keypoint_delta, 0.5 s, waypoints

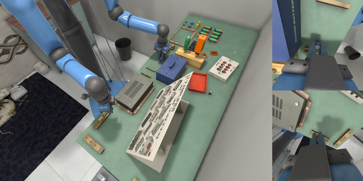R -199 662 320, 0 100 1, 7 1 -100, 8. L 113 751 765, 0 100 0, -81 0 59, 18. Base. Camera 780, -8 83 55, 100 9 0

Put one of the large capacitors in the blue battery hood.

R434534379499501492498500507 L500500500515500489486500510 B500500500
